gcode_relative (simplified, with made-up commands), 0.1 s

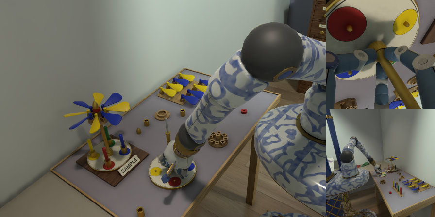R 396 278 37, 50 -11 -86, 84 -19 51, 11, tips 0 -14 141, 12 7 147, -10 8 146. Base. Camera -123 721 761, 62 -52 -59, -69 -71 -10

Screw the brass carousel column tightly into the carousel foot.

G91 G1 X0.9 Y0.7 Z-0.3 A-0.1 B-0.1 C-3.9 S37.0
